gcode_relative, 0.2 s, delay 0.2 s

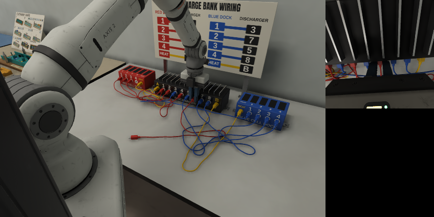R 479 -459 810, 0 0 -100, -71 -70 0, 12. Base. Camera -309 -173 1316, 82 -15 -56, -21 -98 -4

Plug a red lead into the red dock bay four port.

G91 G1 X0.0 Y0.0 Z0.0 A0.0 B0.0 C0.0 S27.3
